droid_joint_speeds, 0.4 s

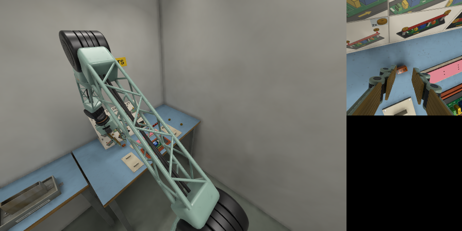R joints 2 52 94 -22 43 39, 827 -109 59, -12 -25 -96, -38 -88 28, 39. Torso joints 155. Base. Camera 39 143 803, 55 -62 -56, -75 -66 0

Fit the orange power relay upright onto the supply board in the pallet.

[0.18, 0.02, -0.11, 0.61, 0.09, -1.38, 0.78, 0.000, 0.000, 0.000, 0.000]
